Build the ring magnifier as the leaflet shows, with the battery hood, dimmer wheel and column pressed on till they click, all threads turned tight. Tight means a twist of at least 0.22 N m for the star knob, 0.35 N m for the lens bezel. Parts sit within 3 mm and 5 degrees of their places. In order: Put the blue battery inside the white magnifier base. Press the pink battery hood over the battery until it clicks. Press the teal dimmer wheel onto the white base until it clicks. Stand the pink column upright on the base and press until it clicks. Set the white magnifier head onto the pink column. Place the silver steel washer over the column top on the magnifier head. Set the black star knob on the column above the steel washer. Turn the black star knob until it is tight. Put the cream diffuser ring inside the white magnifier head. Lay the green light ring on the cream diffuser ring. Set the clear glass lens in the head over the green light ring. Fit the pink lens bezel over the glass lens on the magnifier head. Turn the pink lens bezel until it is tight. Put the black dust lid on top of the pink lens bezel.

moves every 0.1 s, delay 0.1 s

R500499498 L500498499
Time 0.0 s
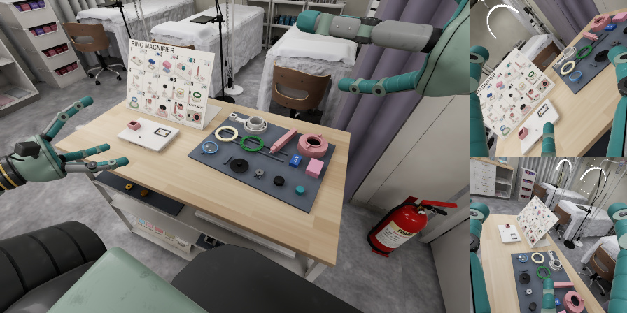C545 R536516322443507582581519555142t500418647i571541647m429541647e626550259 L428575342571509569567519428142t500582647i571459647m429459647e390612245 E530545

R500496498 L500496499
R500489498e500491500 L500489499e500491501
R501480498e500482500 L500480498e500481500
R501471498e500474500 L501471498e499473501
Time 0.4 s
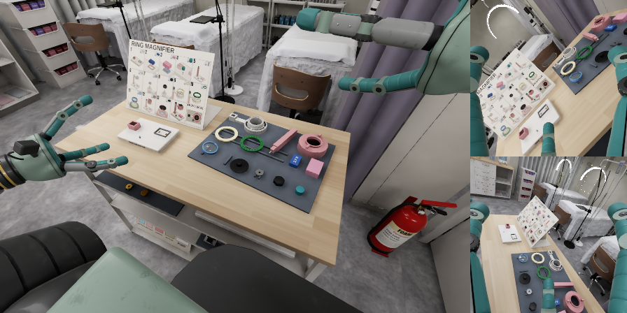C545 R536515321443507582581519555142t500418647i571541647m429541647e626551259 L428575342571509569567519428142t500582647i571459647m429459647e390613245 E530545

R501467498e500470500 L501467498e498470502
R501468498e500470500 L501468498e498471502
R500470499e500472500 L500469499e499472502
R500476499e500477500 L500475499e502474499
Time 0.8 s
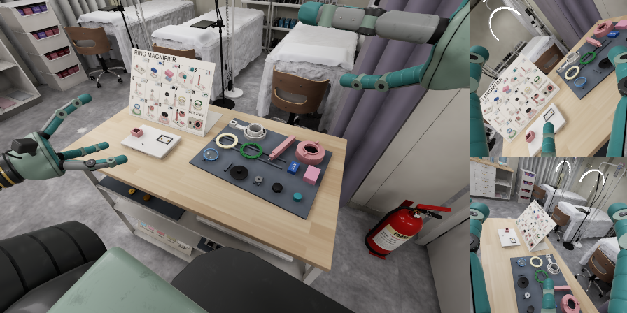C545 R536514321443507582581519555142t500418647i571541647m429541647e626548259 L428574342571510569567519428142t500582647i571459647m429459647e389611246 E530545

R500484498e500485500 L500483499e503481498
Re501493499
hold
hold
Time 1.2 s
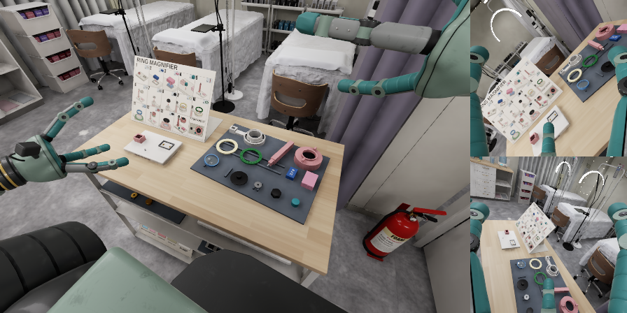C545 R536516321443507582581519555142t500418647i571541647m429541647e626550259 L428576342571509569567519428142t500582647i571459647m429459647e390612245 E530545

hold
hold
hold
B501504506
B502514518
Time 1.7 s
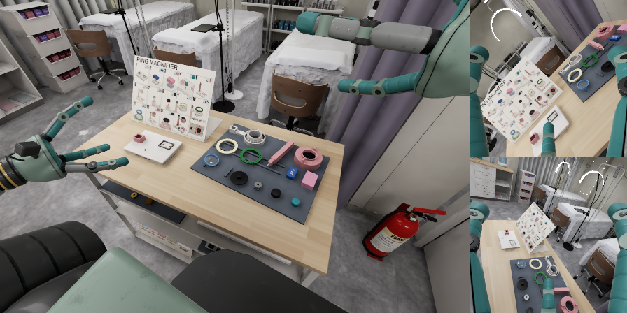C545 R536516321443507582581519555142t500418647i571541647m429541647e626550259 L428575342571509569567519428142t500582647i571459647m429459647e389612245 E530545

B504527535
B505538550
B506547561
B507552567
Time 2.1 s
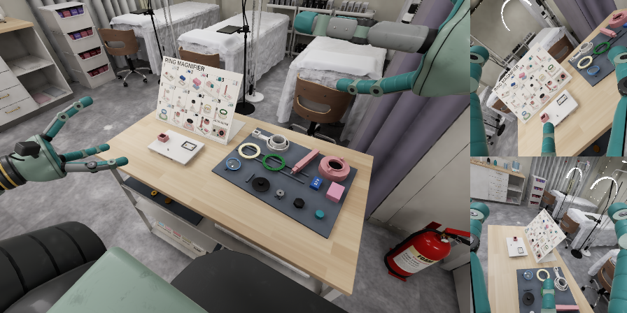C545 R535516322443507582581519555142t500418647i571541647m429541647e628550254 L427575342571510569567519428142t500582647i571459647m429459647e392612246 E530545

B507553570
B506551568
R503497494 B505546560
B505537548
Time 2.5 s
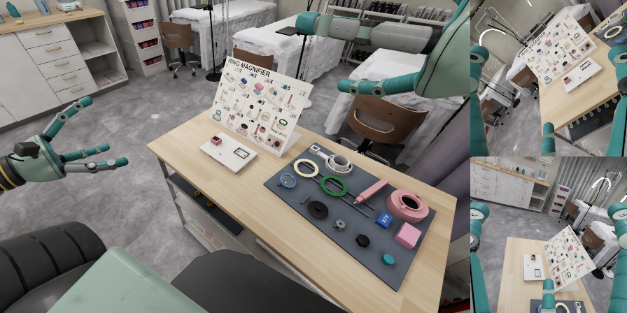C545 R536516321443507582581519555142t500418647i571541647m429541647e629550254 L428576341571509569567519428142t500582647i571459647m429459647e393612244 E530545

B504526534
B502513518
B503507511
B507511518
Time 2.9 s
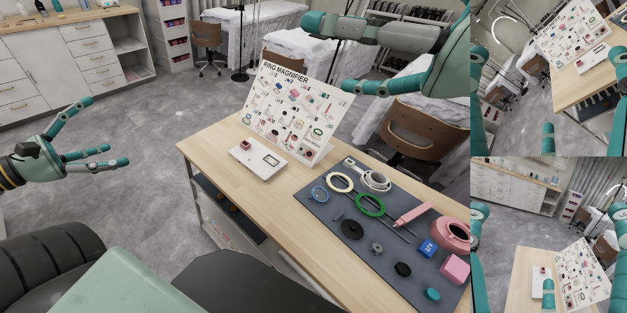C545 R537516321443507582581519555142t500418647i571541647m429541647e628550256 L429575341572509569567519428142t500582647i571459647m429459647e391612245 E530545

B514522534
B519532549
B524540561
B526545568
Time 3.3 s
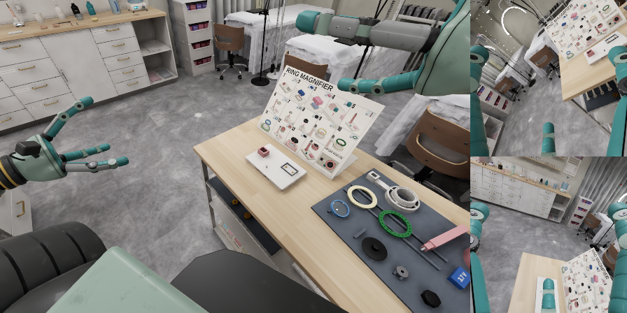C545 R535516322443507582581519555142t500418647i571541647m429541647e624550260 L427575343571510570567519428142t500582647i571459647m429459647e389612246 E530545

B527547571
L501497494 B525545568
B523540562
B519532551
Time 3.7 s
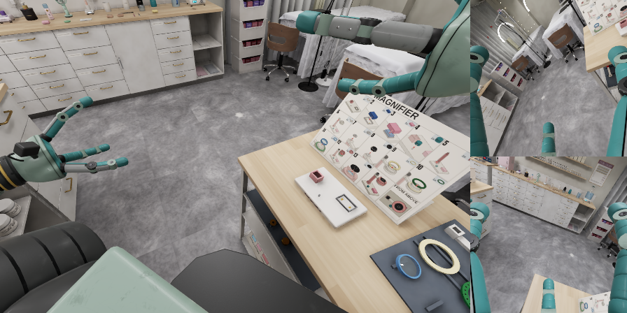C545 R536516321443507582581519555142t500418647i571541647m429541647e627549257 L428576341571510569567519428142t500582647i571459647m429459647e390612243 E530545

B514523536
B507512519
hold
hold
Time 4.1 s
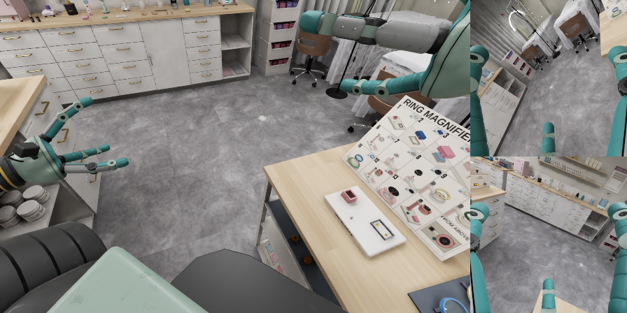C545 R537516320443507582581519555142t500418647i571541647m429541647e628550257 L429575340572509569567519428142t500582647i571459647m429459647e391612243 E530545

hold
hold
hold
hold
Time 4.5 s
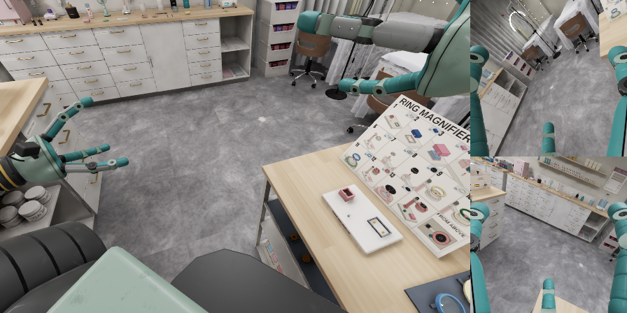C545 R536516322443507582581519555142t500418647i571541647m429541647e626550259 L428575342571509569567519428142t500582647i571459647m429459647e390612245 E530545

hold
hold
hold
hold
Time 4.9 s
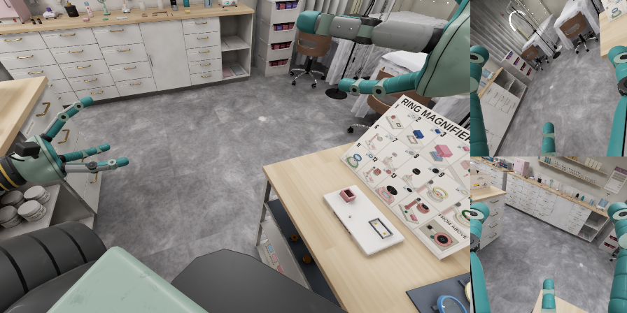C545 R536516321443507582581519555142t500418647i571541647m429541647e626550259 L428575342571509569567519428142t500582647i571459647m429459647e390612245 E530545

R500499499
hold
E497500
E482501
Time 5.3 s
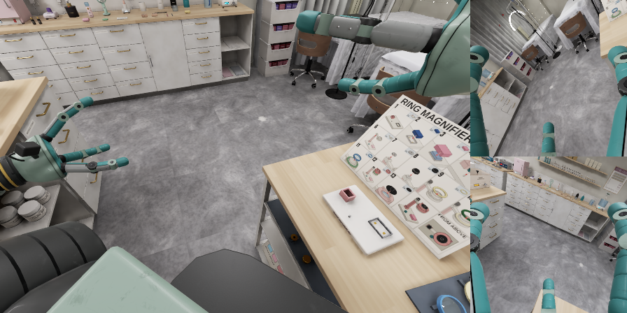C545 R536516322443507582581519555142t500418647i571541647m429541647e626550259 L428576341571510569567519428142t500582647i571459647m429459647e390612244 E530545

E455502
E422504
E390505
E365506
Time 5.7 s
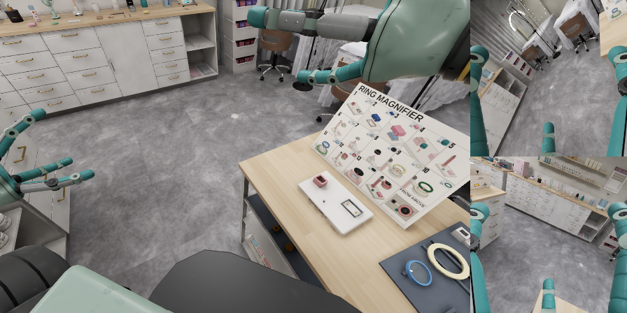C546 R511516328423507564564519575142t500418647i571541647m429541647e614550291 L401575318550509586584519449142t500582647i571459647m429459647e390612215 E515546

E351507
E349507
E358507
E379506
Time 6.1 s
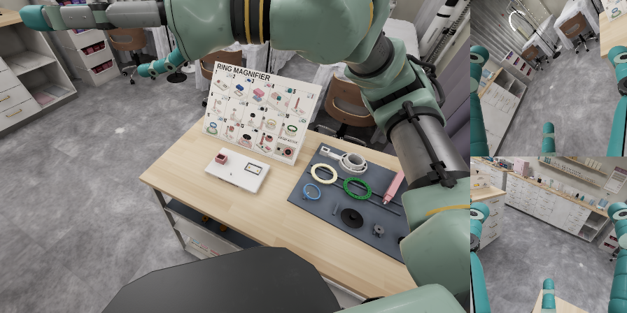C547 R446515312400507499501519598142t500418647i571541647m429541647e549549351 L369575234483509598597519515142t500582647i571459647m429459647e427611148 E474548

E410504
E446503
hold
hold
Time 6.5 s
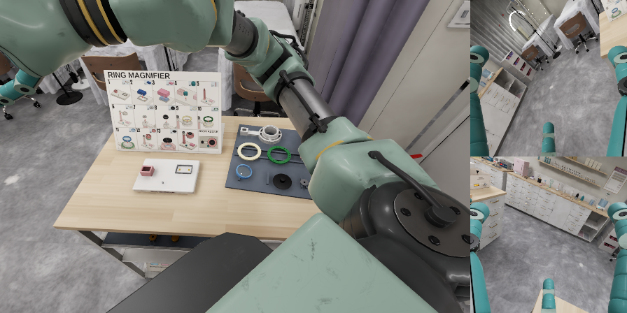C548 R429515297403507476477519596142t500418647i571541647m429541647e520549359 L372574203460509591591519537142t500582647i571459647m429459647e449611133 E461549

hold
hold
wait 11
R502494500
R503489500
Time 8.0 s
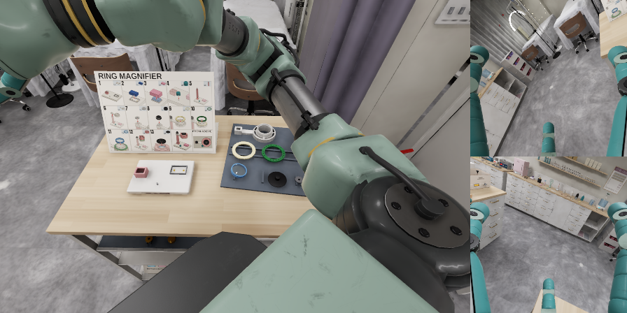C548 R428514296404507475476519595142t500418647i571541647m429541647e518549359 L372574201459509591590519538142t500582647i571459647m429459647e450611132 E460549

R503481500
R505476501
R520474510500500498500
R538476520501500495500
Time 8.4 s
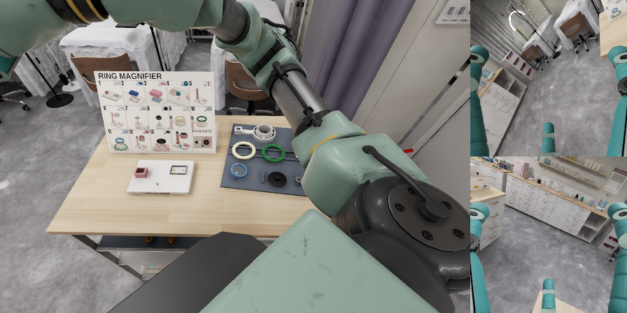C548 R430508297404508475476519595142t500418647i571541647m429541647e519543359 L372574201459509591590519538142t500582647i571459647m429459647e450611132 E460549

R557487530501500492500
R568499536501500490500t500504500i497498500m503498500
R572510538501500488500t500512500i490494500m510494500
R571517538502500487500i490494500m510494500
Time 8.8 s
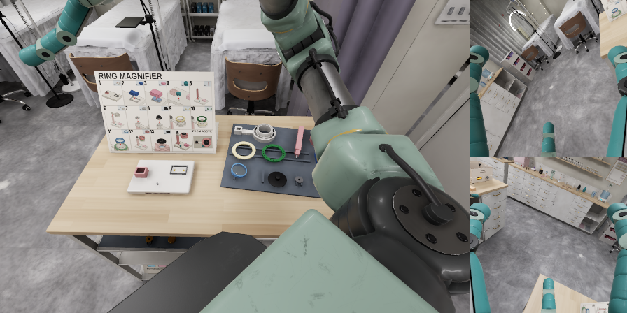C548 R453507310405520476480521596132t500426647i564537647m436537647e542541361 L372574201459509591590519538142t500582647i571459647m429459647e450611132 E460549

R569521537502500486500t500510499i491495499m509495499
R568524536502500485500t500506500i491495500m509495500
R568526536502500484500t500505500i490495500m510495500
R567528535502500484500t500505500i490494500m510494500
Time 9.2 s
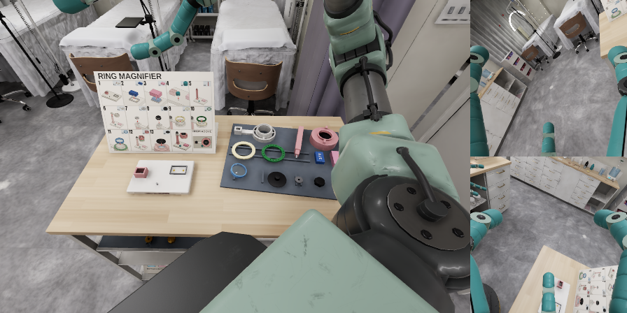C548 R473515321409534477483521596112t500434647i554531647m446531647e569546357 L372574201459509591590519538142t500582647i571459647m429459647e450611132 E460549

R566531535502500483500t500506500i490494500m510494500
R565533535503501482500t500508500i490494500m510494500
R564535535503501481500t500508500i490494500m510494500
R563536534503501481500t500509500i490494500m510494500
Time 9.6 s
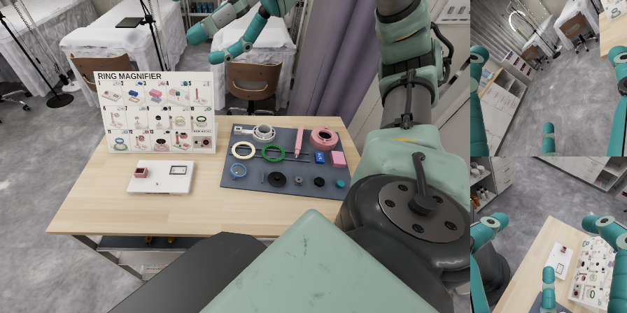C548 R495526333417551479488521597087t500443647i542524647m458524647e590547346 L372574201459509591590519538142t500582647i571459647m429459647e449611132 E460549

R562538533503501481500t500509500i490494500m510494500
R561540532503501481500t500509500i490494500m510494500
R560543532503502480500t500510500i495497500m505497500
R559544531503502480500t500512500i496498500m504498500
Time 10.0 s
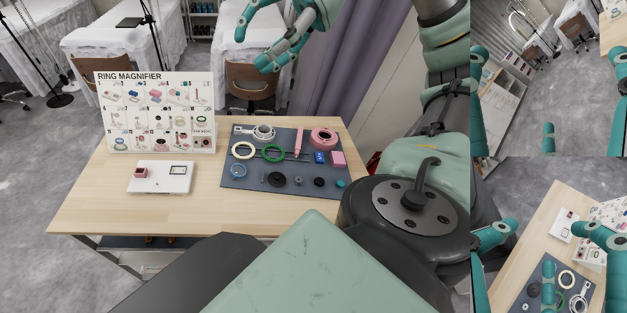C548 R518542346431571482495520598062t500456647i531518647m469518647e605546334 L372574201459509591590519538142t500582647i571459647m429459647e449611132 E460549

R557546530504502480500t500512500
R556548530504502480500t500506499i490494497m510494497
R554550529504502480500t500503500i499499500m501499500
R553552529504502481500t500502500
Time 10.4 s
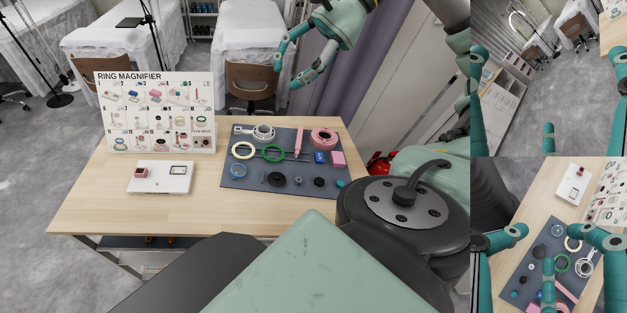C548 R537559357448585486501517599048t500465646i527515646m474515646e613542324 L372574201459509591590519538142t500582647i571459647m429459647e449611132 E460549

R551554527504502481500
R550556527504502482500t500501500e508492486
R548558525504502482500i501501500m499501500
R546560525504502483500
